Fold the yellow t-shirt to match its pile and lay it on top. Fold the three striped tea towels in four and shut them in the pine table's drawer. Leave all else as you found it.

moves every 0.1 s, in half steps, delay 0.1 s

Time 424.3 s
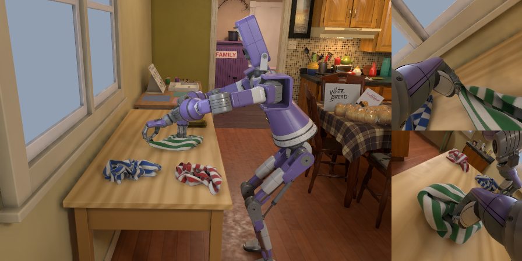C518 R487658709500600495493495400000t516543622i521556625m504556624r488554622e538612787 L441646661466594500594534511000t515457623i521444625m504446624r488449622e531584613

R502466506502502506500 L510472500498502502500
R504442510502504510500t501509497 L518454500
R504428514504504510500 L524442500498504502500e512464478
R504418514504504510500 L526434500500504502500e516460474
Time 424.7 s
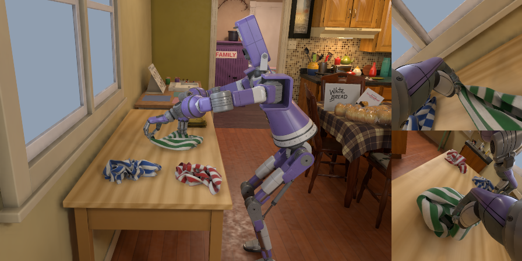C518 R488647711494600497491496400000t516544622i521556625m504556624r488553622e538607791 L444637661465594499593535509000t515457623i521444625m504446624r488449622e533580609

R504420514504504510500e498458524 L528434500500502502500e518464476
R504418516504506512500 L530430500498502504500e520466474
R504422518502506510500 L530432500498504504500e520468476
R504422520500506508500 L532432502e522466476
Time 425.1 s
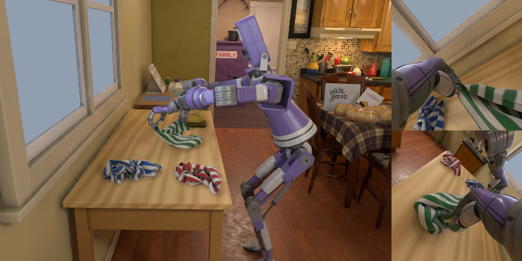C518 R488631714486599499487498401000t517544622i521557625m504556624r488553622e538599796 L450623661462593499592538506000t515457623i521444625m504446624r488449622e537573604

R506420522498506508500r500499500 L534428502500502500500e520462480
R506422524498508508500e506482512 L536428502498502500500e522462482
R506424526498508508500e510466520 L538428502e522466484
R506424526500508508500 L538424502500502502500e522464486
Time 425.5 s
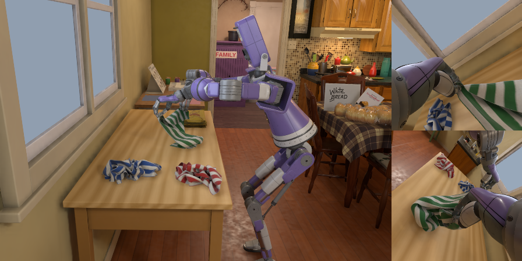C518 R489614719480598499483495402000t517544622i521557625m504556624r487553622e540593800 L458608662462592499592538505000t515457623i521444625m504446624r488449622e541565600

R508426526500508506500 L538428502
R508424524498508506500 L538428502498502502500
R506424526498508508500 L540426504
R506428524498506508500 L540428504498502500500
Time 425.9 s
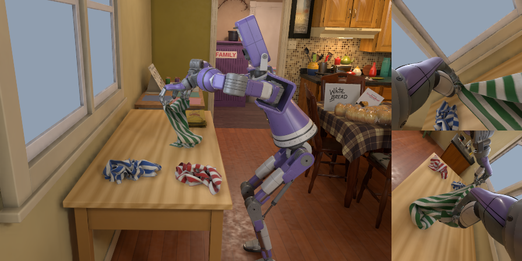C518 R490599724475597499477494403000t517544622i521557625m504556624r488552622e542586804 L465594662460592499592540503000t515457623i521444625m504446624r488449622e546559597

R508424524498506508500 L540426504e524464490
R508426520498508506500 L538428502500504500500e524466492
R508424518498508506500 L538428502e522468494
R508422516498508508500 L540428502500502502500e522470496
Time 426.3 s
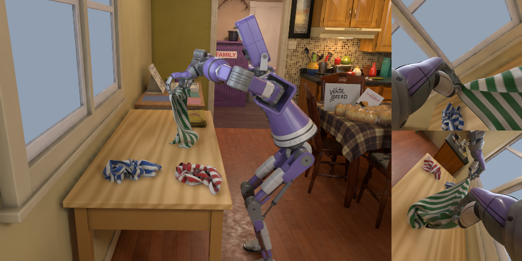C518 R492584729470595499473491404000t517544622i521557625m504556624r488552622e543579805 L474578663460592500592540501000t515457623i521444625m504446624r488449622e550552596

R508420516498510510500 L538428504500500504500e514480498
R508422514496510510500 L538428504e508486500
R508418512496510512500 L538426504500500504500e504490502
R508420512496510512500 L538428502e502490504
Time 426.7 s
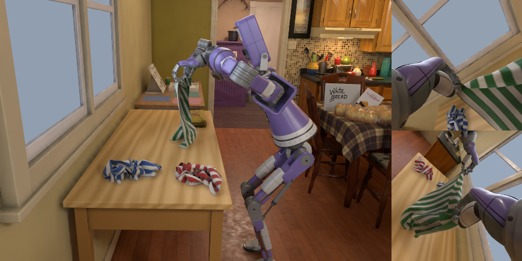C518 R493567732463593499467486407000t517544622i521557625m504556624r488552622e543571805 L482563663457590500590543501000t515457623i521444625m504446624r488449622e553549596

R508420512496510512500 L538428502498500504500e498490506
R508418510494510510500 L540426502e498484510
R508420510496510510500 L540428504500500504500e500480512
R508420508496510512500 L538430504e498480514
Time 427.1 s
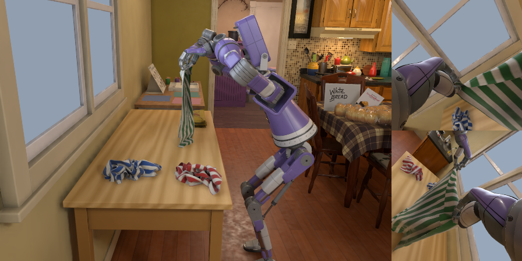C518 R494551734456590499462480410000t517544622i521557625m504556624r488552622e543564804 L490549664455589499589545501000t515457623i521444625m504446624r488449622e553546597

R508420508496510512500 L536430502500500504500e498478516
R508434506496508510500 L530442502
R506454504498506506500 L522460502500500502500
R502474500 L512476502
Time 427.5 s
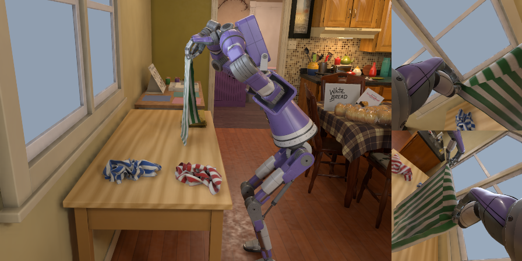C518 R496538735451587499459476412000t517544622i521557625m504556624r488552622e543558802 L495537665454589499589546501000t515457623i521444625m504446624r488449622e553543599

hold
R498500500
hold
hold
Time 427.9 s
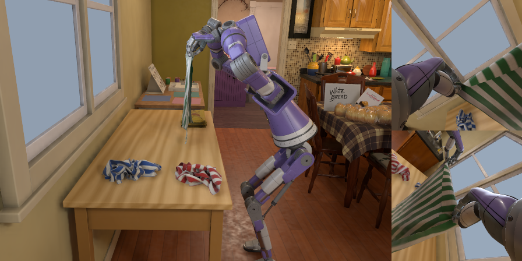C518 R496536735450587500458475413000t517544622i521557625m504556624r488552622e543556801 L496536665453588499588547501000t515457623i521444625m504446624r488449622e553541600

hold
hold
hold
hold
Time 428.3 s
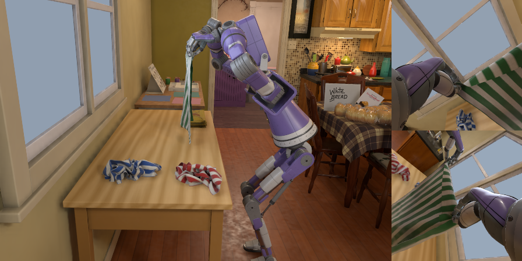C518 R496536735450587500458475413000t517544622i521557625m504556624r488552622e543556801 L496536665453588499588547501000t515457623i521444625m504446624r488449622e553541600

hold
hold
hold
B498498500
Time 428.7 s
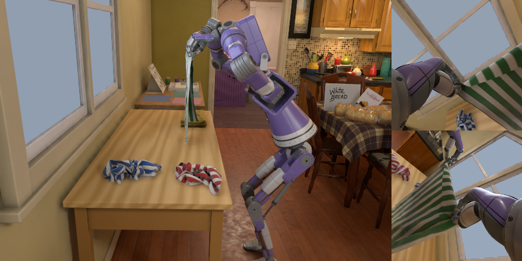C518 R496536735450587500458475413000t517544622i521557625m504556624r488552622e543556801 L496536665453588499588547501000t515457623i521444625m504446624r488449622e553541600

B492493500
B483484500
B474476501
B468471501
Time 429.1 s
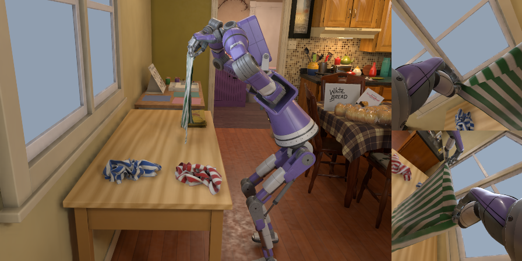C518 R501536740450587500458476413000t517544622i521557625m504556624r488552622e549556806 L502536670453589500589547501000t515457623i521444625m504446624r488449622e559541606

B465469501
B466470500
B470473501
B478480501
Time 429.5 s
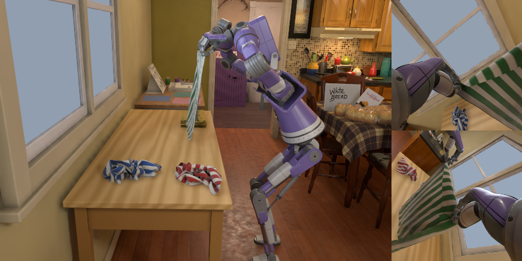C518 R516535753450587499458475413000t517544622i521557625m504556624r488552622e562556819 L517535683453588499588547501000t515457623i521444625m504446624r488449622e573541618

B488488500
R494502496500500500500
hold
hold
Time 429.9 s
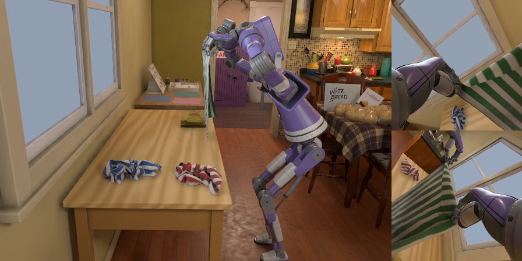C518 R518536756450586499458475413000t517544622i521557625m504556624r488552622e565556822 L519536685453588499588547501000t515457623i521444625m504446624r488449622e576541621

hold
hold
hold
hold
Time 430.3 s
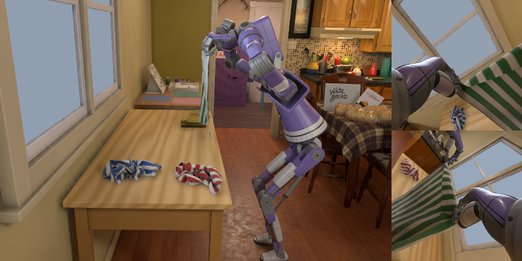C518 R518536756450586499458475413000t517544622i521557625m504556624r488552622e565556822 L519535685453588499588547501000t515457623i521444625m504446624r488449622e576541621

hold
hold
hold
hold
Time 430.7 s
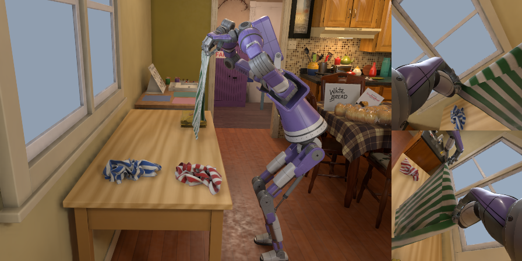C518 R518536756450586499458475413000t517544622i521557625m504556624r488552622e565556822 L519536685453588499588547501000t515457623i521444625m504446624r488449622e576541621

hold
hold
R500508500504494500500
R498516500508488502500 L498502500
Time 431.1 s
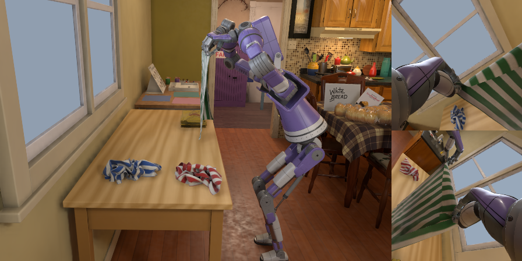C518 R518536756450586499459475412000t517544622i521557625m504556624r488552622e565556822 L519536685453588499588547501000t515457623i521444625m504446624r488449622e576541621

R494528500512480502500 L494504498
R490536498516474502500 L490506498500500498500
R486542498518470502500 L486508498
R484542498518468502500 L484512498
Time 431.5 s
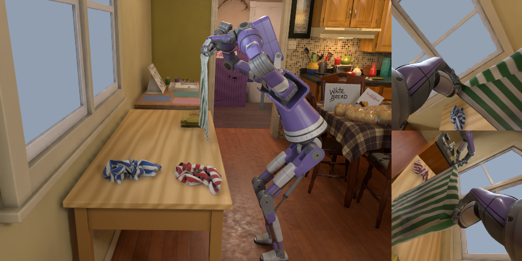C518 R516543756448586500476485404000t517544622i521557625m504556624r488552622e564560822 L517537685454589499589546501000t515457623i521444625m504446624r488449622e575542621

R482542500518470502500 L482514498
R478544500518472502500 L478516498
R472548500516476504500 L472524500500500498500
R466550498514478504500 L464532500500500496500
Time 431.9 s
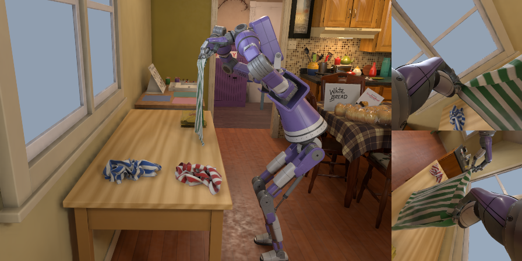C518 R512552755447585500496497400000t516544622i521557625m504556624r488552622e561565821 L513540685455589499589545501000t515457623i521444625m504446624r488449622e574544621

R460550500512482506500 L458538500
R456548500510484506500 L456544500500500498500
R456546500510484506500 L456546498500500498500
R456544500510486504500 L456544500500500498500
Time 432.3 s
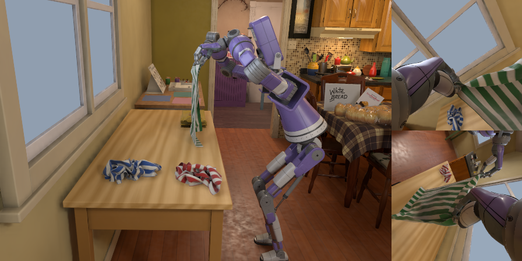C518 R504561755444583499507504400000t516544622i521557625m504556624r488552622e560569820 L505548685456590499590544501000t515457623i521444625m504446624r488449622e571548621

R456542498510488504500 L454546500500500498500e488518502
R458544500508488506500 L454546500e490516502
R458544500506492506500 L454546498
R456546500504494506500e496518496 L454546500500500498500
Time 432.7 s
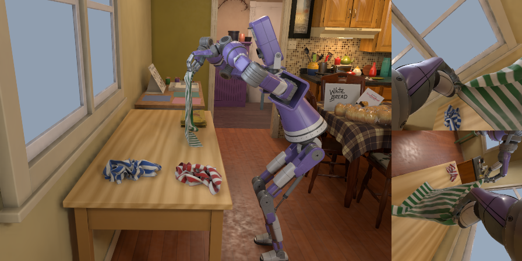C518 R494571755441581499516511402000t516544622i521557625m504556624r488552622e557574816 L494559684458591499591542501000t515457623i521444625m504446624r488449622e568553621

R458542498504496506500 L454544500
R458544502504496506500 L452544500
R458542500502496506500 L452546500
R460542500502498506500 L454544498
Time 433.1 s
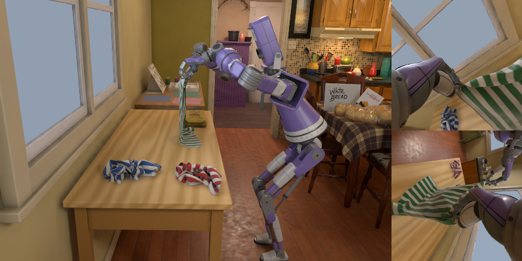C518 R486579755438578499518514403000t516544622i521557625m504556624r488552622e556577815 L486566684459591499591541501000t515457623i521444625m504446624r488449622e565557623

R460544500504498506500 L454546500500500500500
R460542500504496508500 L454546500
R460540500502496508500 L452546500e484516514
R460540500502498506500 L452544498500500500500
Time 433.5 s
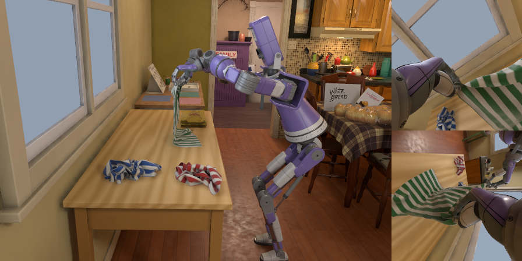C518 R477588755434575499520517404000t516544622i521557625m504556624r488552622e554582812 L475577684459591499591541501000t515457623i521444625m504446624r488449622e561563625

R462538498502498506500 L454544500
R464540500500500508500 L454546498
R464538500500500510500 L454546500
R464538500500500510500 L454546500
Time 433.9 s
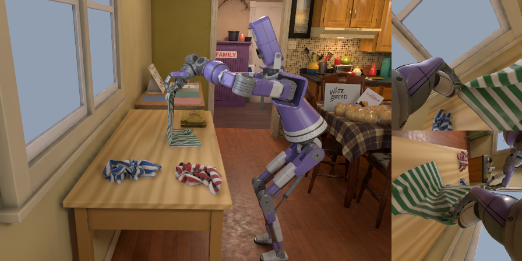C518 R470595755431572499520518404000t516544622i521557625m504556624r488552622e553584810 L467585684459591499591541501000t515457623i521444625m504446624r488449622e558566628

R464538498500500510500 L452546500
R466538500500500508500 L454546498
R466536500500500508500 L454546500e484514524
R468534500500500508500 L454544500e484512526
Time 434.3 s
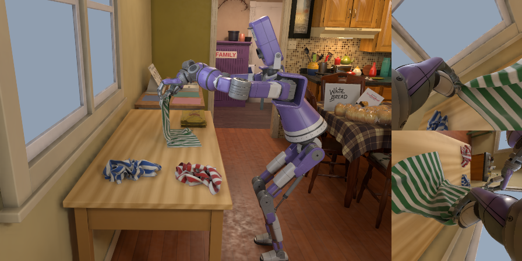C518 R462603755427568499519519404000t516544622i521557625m504556624r488552622e552589807 L457595684459591499591541501000t515457623i521444625m504446624r488449622e554571632

R474528500500500508500 L462534500e484516524
R482520500 L474528500e488516518
R490510500 L488512500
R496500500500500502500
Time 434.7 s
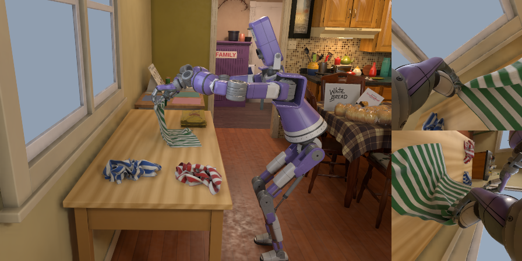C518 R457608755424565499518520404000t516544622i521557625m504556624r488552622e551591805 L450601684459591499591541501000t515457623i521444625m504446624r488449622e551574637

L500502500
hold
hold
hold
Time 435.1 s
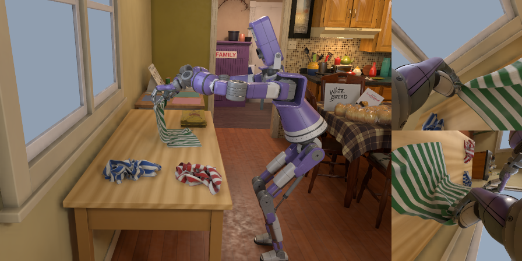C518 R457608755423564499518520404000t516544622i521557625m504556624r488552622e551592805 L450602684459591499591541501000t515457623i521444625m504446624r488449622e551574637

hold
hold
hold
hold
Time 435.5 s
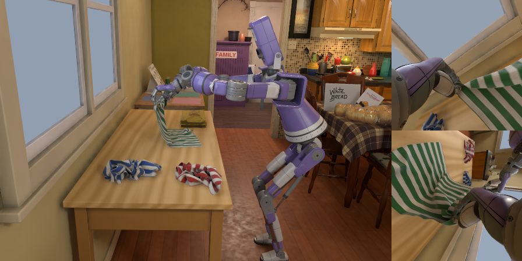C518 R457608755423564499518520404000t516544622i521557625m504556624r488552622e551592805 L450602684459591499591541501000t515457623i521444625m504446624r488449622e551574637

hold
R502500500 L502500500
R504500500 L504500500 B502500500
R506500500 L506500500 B503500500
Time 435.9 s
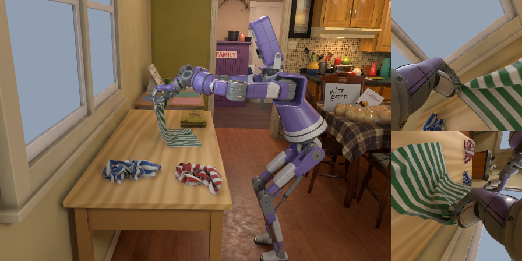C518 R457608755423564499518520404000t516544622i521557625m504556624r488552622e551592805 L450602684459591499591541501000t515457623i521444625m504446624r488449622e551574637

R508500500 L506500500 B504500500
R510502502 L510500500 B505500500
R514500502 L514500500 B506501500
R514500502 L516500500 B508501500
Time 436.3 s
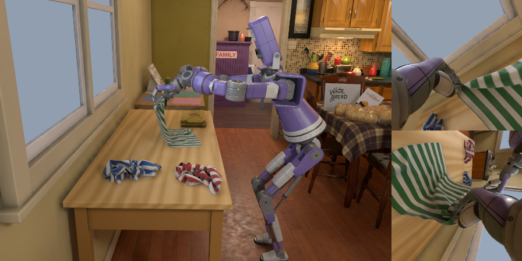C518 R457608755423564499518520404000t516544622i521557625m504556624r488552622e550593807 L450602684459591499591541501000t515457623i521444625m504446624r488449622e550574635

R516500500 L516502500 B509501500
R518500502 L518500502 B510500500
R522500502e512500520 L520500504 B510500500
R526500502e514498522 L524498502 B512500501
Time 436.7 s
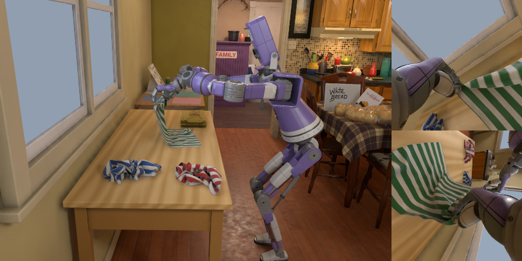C518 R457608755423564499518520404000t516544622i521557625m504556624r488552622e548593810 L450602684459591499591541501000t515457623i521444625m504446624r488449622e548574633

R526500502 L526500502 B512501501
R526500502 L526502500 B514501500
R526500502 L528502502 B514501500
R530500502 L530498504 B515500500
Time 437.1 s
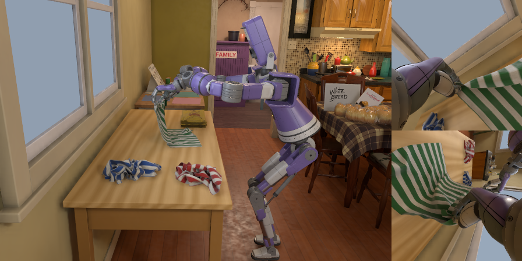C518 R457608755423564499518520404000t516544622i521557625m504556624r488552622e546594814 L450602684459591499591541501000t515457623i521444625m504446624r488449622e544574629

R532502502 L532500502 B515500500
R534500502 L532500502 B516501500
R534500502 L532500502 B517501501
R534500502 L534502502 B517501501
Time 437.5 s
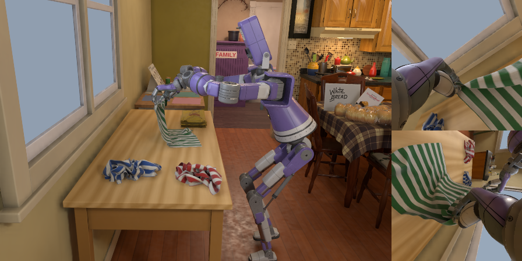C518 R457608755423564499518520404000t516544622i521557625m504556624r488552622e543595818 L450602684459591499591541501000t515457623i521444625m504446624r488449622e540575625

R534500502 L534502504e514494482 B518501500
R536500504 L536500504 B518501500
R536500502 L536498502 B518501500
R536502502 L536500502 B518501501
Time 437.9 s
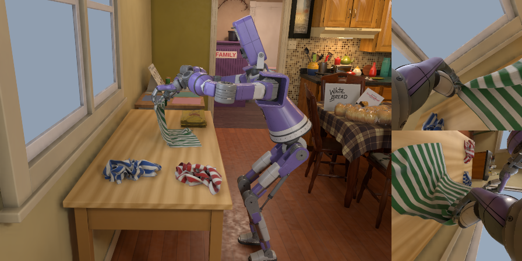C518 R457608755423564499518520404000t516544622i521557625m504556624r488552622e540595822 L450602684459591499591541501000t515457623i521444625m504446624r488449622e536574622

R536500504 L536500502 B518501500
R536500502 L536500502 B518501500
R536500502 L536500502 B518500500
R536500502 L536500502 B518500501
